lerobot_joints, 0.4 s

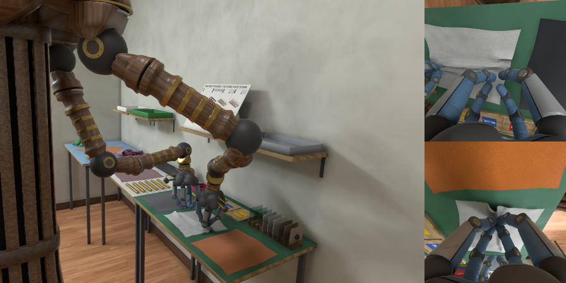R joints 44 64 -120 94 63 -54 -66, 592 -115 32, 3 20 -98, -61 78 14, 0, tips 0 -8 179, 15 3 177, 2 8 180, -10 2 178. L joints -62 23 67 88 -10 -99 -54, 614 68 45, -2 -19 -98, -65 75 -13, 24, tips 0 23 179, 14 4 176, 3 -21 179, -21 -4 178. Torso joints 460. Base. Camera -209 -1042 627, 65 74 -17, 76 -65 5
{"right_j1.pos": 43.9, "right_j2.pos": 63.6, "right_j3.pos": -119.7, "right_j4.pos": 93.9, "right_j5.pos": 62.9, "right_j6.pos": -54.4, "right_j7.pos": -65.6, "right_grip.pos": 0, "right_thumb_x.pos": 0.0, "right_thumb_y.pos": -7.8, "right_thumb_z.pos": 179.1, "right_index_x.pos": 14.7, "right_index_y.pos": 3.2, "right_index_z.pos": 177.2, "right_middle_x.pos": 2.2, "right_middle_y.pos": 7.7, "right_middle_z.pos": 179.9, "right_ring_x.pos": -9.6, "right_ring_y.pos": 1.5, "right_ring_z.pos": 178.3, "left_j1.pos": -61.7, "left_j2.pos": 22.6, "left_j3.pos": 66.9, "left_j4.pos": 88.4, "left_j5.pos": -9.6, "left_j6.pos": -99.2, "left_j7.pos": -54.2, "left_grip.pos": 13, "left_thumb_x.pos": 0.0, "left_thumb_y.pos": 23.4, "left_thumb_z.pos": 178.9, "left_index_x.pos": 14.0, "left_index_y.pos": 3.7, "left_index_z.pos": 175.9, "left_middle_x.pos": 2.8, "left_middle_y.pos": -20.7, "left_middle_z.pos": 178.5, "left_ring_x.pos": -21.1, "left_ring_y.pos": -4.2, "left_ring_z.pos": 178.4, "t1.pos": 460.5, "forward.pos": 0.0, "left.pos": 0.0, "turn_left.pos": 0.0}

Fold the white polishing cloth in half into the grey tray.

{"right_j1.pos": 43.8, "right_j2.pos": 63.6, "right_j3.pos": -119.7, "right_j4.pos": 93.8, "right_j5.pos": 63.0, "right_j6.pos": -54.4, "right_j7.pos": -65.7, "right_grip.pos": 0, "right_thumb_x.pos": 0.0, "right_thumb_y.pos": 17.5, "right_thumb_z.pos": 161.5, "right_index_x.pos": -16.6, "right_index_y.pos": -0.1, "right_index_z.pos": 155.4, "right_middle_x.pos": 0.2, "right_middle_y.pos": -28.4, "right_middle_z.pos": 150.6, "right_ring_x.pos": 24.2, "right_ring_y.pos": 0.0, "right_ring_z.pos": 153.0, "left_j1.pos": -64.9, "left_j2.pos": 22.4, "left_j3.pos": 69.2, "left_j4.pos": 91.8, "left_j5.pos": -12.3, "left_j6.pos": -100.3, "left_j7.pos": -42.5, "left_grip.pos": 30, "left_thumb_x.pos": 0.0, "left_thumb_y.pos": 38.6, "left_thumb_z.pos": 178.0, "left_index_x.pos": 40.0, "left_index_y.pos": -0.3, "left_index_z.pos": 178.8, "left_middle_x.pos": -0.2, "left_middle_y.pos": -39.7, "left_middle_z.pos": 178.5, "left_ring_x.pos": -40.1, "left_ring_y.pos": -0.2, "left_ring_z.pos": 178.4, "t1.pos": 460.5, "forward.pos": 0.1, "left.pos": 0.1, "turn_left.pos": 0.0}
